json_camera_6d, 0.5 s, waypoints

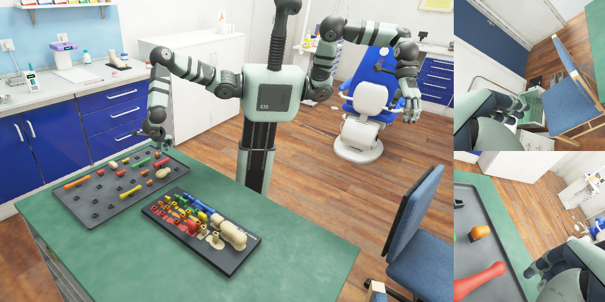R -283 3 1248, -6 85 53, 33 -49 81, 24, tips 13 14 105, 13 65 105, 5 36 62, -8 34 56. L 575 -125 932, -5 84 54, -4 -54 84, 81, tips 13 10 103, 18 -89 104, 3 -89 105, -11 -90 102. Base. Camera 796, 5 -84 -54
{"right": {"position": [-0.283, 0.003, 1.248], "rotation": [-0.944, -0.218, 0.250, 0.327, -0.486, 0.810], "gripper": 0.024, "thumb": [0.013, 0.014, 0.105], "index": [0.013, 0.065, 0.105], "middle": [0.005, 0.036, 0.062], "ring": [-0.008, 0.034, 0.056]}, "left": {"position": [0.575, -0.125, 0.932], "rotation": [-0.998, -0.019, -0.066, -0.045, -0.543, 0.839], "gripper": 0.081, "thumb": [0.013, 0.010, 0.103], "index": [0.018, -0.089, 0.104], "middle": [0.003, -0.089, 0.105], "ring": [-0.011, -0.090, 0.102]}, "base": [0.000, 0.000, 0.000]}

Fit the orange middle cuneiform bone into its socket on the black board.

{"right": {"position": [-0.333, -0.033, 1.330], "rotation": [-0.794, -0.366, 0.486, 0.605, -0.395, 0.691], "gripper": 0.024, "thumb": [0.013, 0.014, 0.105], "index": [0.012, 0.065, 0.105], "middle": [0.005, 0.037, 0.062], "ring": [-0.008, 0.034, 0.055]}, "left": {"position": [0.575, -0.125, 0.932], "rotation": [-0.998, -0.020, -0.067, -0.045, -0.542, 0.839], "gripper": 0.081, "thumb": [0.013, 0.010, 0.103], "index": [0.018, -0.089, 0.104], "middle": [0.003, -0.089, 0.105], "ring": [-0.011, -0.090, 0.102]}, "base": [0.000, 0.000, 0.000]}
